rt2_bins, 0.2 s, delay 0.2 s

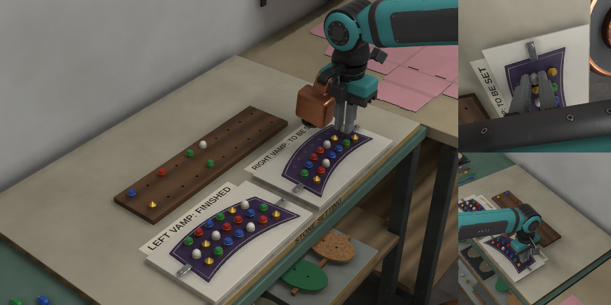R 496 117 861, 0 0 -100, -94 -33 0, 13. Camera -405 901 1648, 70 -40 -59, -51 -86 -3

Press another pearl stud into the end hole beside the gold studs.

0 128 128 127 128 128 128 255
